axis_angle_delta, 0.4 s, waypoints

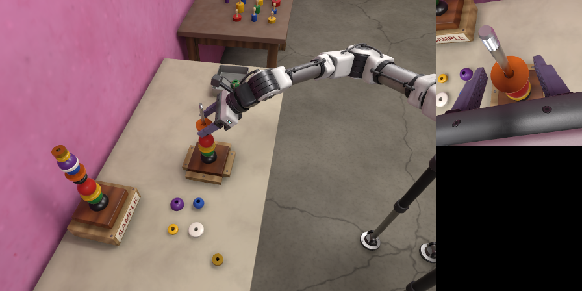R 880 -31 937, 76 11 -64, 15 -99 0, 66. Base. Camera 665 562 1612, 18 -60 -78, -98 -20 -7

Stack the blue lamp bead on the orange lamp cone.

position: -4.8 -0.3 1.3; rotation: 0.58 0.35 0.73 0.6; gripper: 5.2
base: 0.0 0.0 0.0
